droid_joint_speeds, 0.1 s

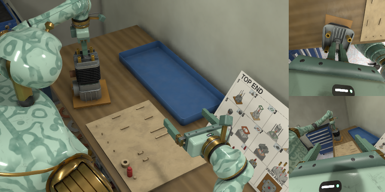R joints 25 51 5 122 -77 73 -57, 423 -200 389, 24 97 -7, 97 -24 -9, 110. L joints 77 62 -53 80 127 -134 -145, 512 472 234, 1 0 -100, -47 -88 0, 10. Torso joints 312. Base. Camera -153 -722 1109, 49 60 -64, 77 -64 -1

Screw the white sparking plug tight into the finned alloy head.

[0.00, 0.00, 0.01, 0.00, 0.00, 0.00, 0.00, 0.00, 0.01, 0.01, -0.01, 0.01, 0.01, 0.00, 0.03, 0.78, 0.000, 0.000, 0.000, 0.00]
